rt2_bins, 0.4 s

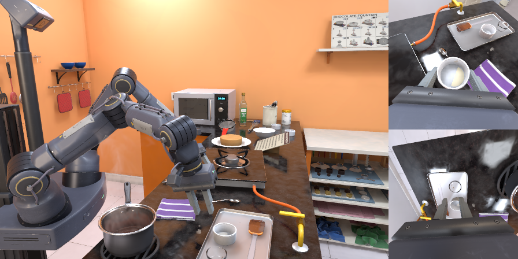R 597 -308 1048, 26 11 -96, -94 27 -22, 28. L 590 132 974, 50 -49 -71, -70 -71 0, 75. Base. Camera 608 -990 1430, -5 97 -24, 100 4 -1

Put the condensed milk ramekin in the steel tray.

0 128 128 128 128 128 128 190 163 61 113 127 128 82 96 128 128 128
